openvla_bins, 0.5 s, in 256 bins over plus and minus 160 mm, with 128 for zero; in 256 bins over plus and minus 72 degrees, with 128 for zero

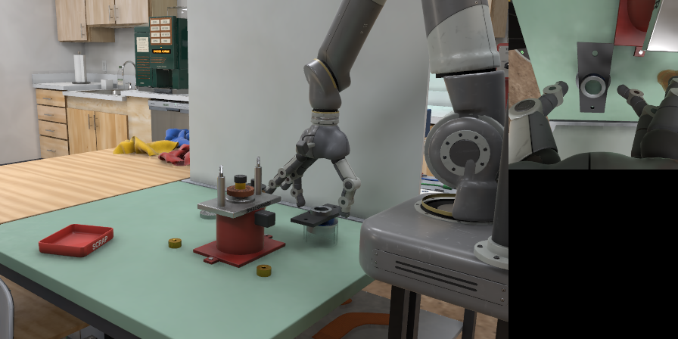R 150 73 1155, -1 97 22, -77 -15 62, 90, tips 0 -58 176, 30 125 157, 0 55 178, -30 124 157. Camera 415, 1 -98 -22

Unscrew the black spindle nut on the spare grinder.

86 54 100 127 173 138 83 128 144 128 128 128 128 128 112 128 128 128 128
